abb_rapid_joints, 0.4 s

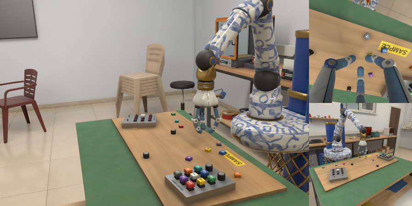R joints -40 18 -20 115 8 47 -63, 433 151 87, 2 1 -100, 21 98 1, 28, tips 0 -22 147, 19 11 147, -19 11 146. Torso joints 495. Base. Camera 892 1092 462, -27 -93 -25, -96 28 -4
MoveAbsJ [-39.7,17.8,-20.4,115.1,8.3,47.3,-63.2], vmax, fine, tool0;
g_MoveTo 27.9;
Set_thumb [0.0,-21.8,146.7];
Set_index [19.1,10.8,146.7];
Set_middle [-19.0,11.2,146.4];
Set_torso [494.7];
Set_base [0.0,0.0,0.0];

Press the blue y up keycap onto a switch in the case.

MoveAbsJ [-47.0,21.3,-16.5,114.5,8.4,44.8,-53.6], vmax, fine, tool0;
g_MoveTo 27.7;
Set_thumb [0.0,-21.9,146.7];
Set_index [18.6,11.2,147.0];
Set_middle [-18.9,11.2,147.2];
